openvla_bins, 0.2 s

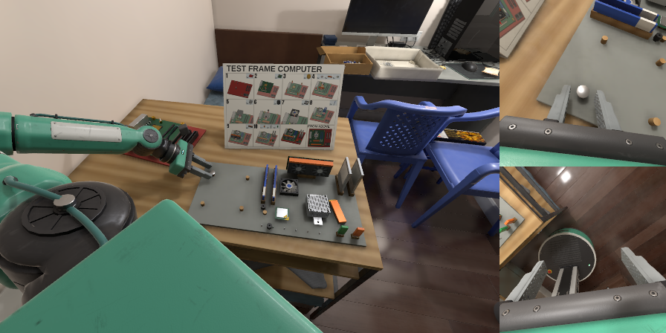R 431 149 259, 0 68 73, 77 47 -44, 110. L -141 13 725, 73 41 55, 10 73 -67, 36. Base. Head 40 47. Camera 575, 0 -68 -73

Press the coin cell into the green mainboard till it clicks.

128 128 128 128 128 128 255 128 128 128 129 133 123 83 128 128 128 128 128
